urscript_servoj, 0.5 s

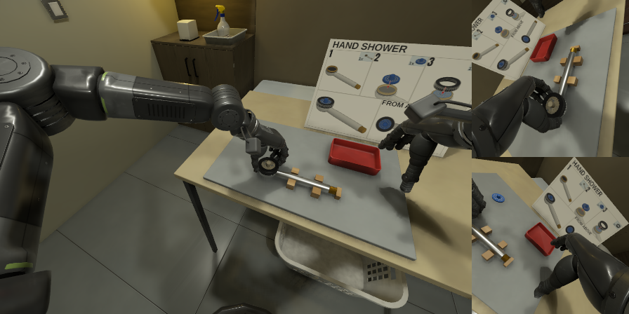R joints 99 58 -64 122 70 -93 58, 490 -232 140, 0 0 -100, 100 0 0, 96, tips 15 -12 123, 21 106 124, 4 106 125, -13 107 122, -28 104 102. L joints 124 32 -116 103 100 -37 10, 520 28 48, 0 1 -100, -53 85 1, 52, tips 16 -13 124, 21 -81 125, 4 -80 125, -12 -75 122, -28 -77 109. Torso joints 169. Base. Camera 171 20 430, 67 20 -71, 23 -97 -4
servoj([1.7307, 1.0199, -1.1186, 2.1213, 1.2158, -1.6279, 1.0137]) # right
rq_move(0) # right
set_thumb([0.015, -0.012, 0.123]) # right
set_index([0.021, 0.106, 0.124]) # right
set_middle([0.004, 0.106, 0.125]) # right
set_ring([-0.013, 0.107, 0.122]) # right
set_little([-0.028, 0.104, 0.102]) # right
servoj([2.1590, 0.5498, -2.0171, 1.7903, 1.7539, -0.6517, 0.1782]) # left
rq_move(116) # left
set_thumb([0.016, -0.013, 0.124]) # left
set_index([0.021, -0.081, 0.125]) # left
set_middle([0.004, -0.080, 0.125]) # left
set_ring([-0.012, -0.075, 0.122]) # left
set_little([-0.028, -0.077, 0.109]) # left
set_torso([0.169])
set_base([0.000, 0.000, 0.0000])

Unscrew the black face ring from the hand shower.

servoj([1.7288, 1.0200, -1.1196, 2.1202, 1.2141, -1.6259, 1.0128]) # right
servoj([2.1549, 0.4464, -1.9535, 1.9253, 1.1892, -1.0630, 1.3912]) # left
rq_move(157) # left
set_thumb([0.018, -0.039, 0.119]) # left
set_index([0.020, -0.066, 0.123]) # left
set_middle([0.004, -0.074, 0.124]) # left
set_little([-0.027, -0.077, 0.109]) # left
